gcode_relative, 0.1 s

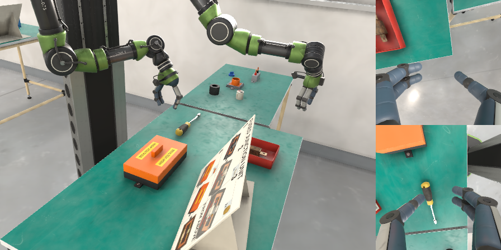R 202 190 146, 0 1 -100, -92 -40 -1, 53, tips 0 -36 146, 12 35 147, -12 34 146. L 548 640 178, 0 0 -100, -21 98 0, 59, tips 0 39 137, 12 -38 138, -12 -38 138. Base. Camera 1149 -429 685, -69 53 -49, 58 81 6

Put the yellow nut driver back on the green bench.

T1 G91 G1 X-0.3 Y-0.5 Z0.3 A0.0 B0.0 C0.0 S53.0
T2 G91 G1 X0.0 Y0.0 Z0.0 A0.0 B0.0 C0.0 S59.1
